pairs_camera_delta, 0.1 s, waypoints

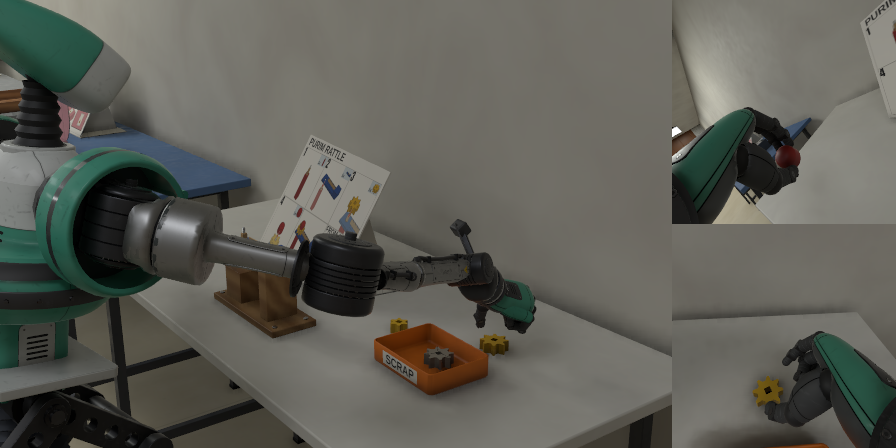R 292 170 1586, -8 61 79, 98 -9 17, 36, tips 15 11 124, 15 82 125, 6 43 74, -10 40 66, -21 39 59. L -451 -34 2007, 19 49 85, -17 87 -46, 24, tips 15 -27 124, 25 -66 125, 6 -67 125, -10 -43 56, -22 -42 51. Base. Camera 1484, -2 -95 -31

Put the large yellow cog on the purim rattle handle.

R: position x=-1 y=+24 z=+25 grip=-1 thumb thumb_x=+0 thumb_y=+1 thumb_z=+0 index index_x=+0 index_y=-1 index_z=+0 middle middle_x=+0 middle_y=+0 middle_z=+0 ring ring_x=+0 ring_y=+0 ring_z=-1 little little_x=+0 little_y=+0 little_z=+0 | L: position x=+1 y=+0 z=-1 rotation rx=-0.5 ry=-0.5 rz=+0.0 grip=-15 thumb thumb_x=+2 thumb_y=-19 thumb_z=-5 index index_x=-2 index_y=+10 index_z=-3 middle middle_x=+0 middle_y=+8 middle_z=-3 ring ring_x=+0 ring_y=+1 ring_z=+1 little little_x=+1 little_y=+1 little_z=+1 | base forward=+0 left=+0 turn_left=+0.0
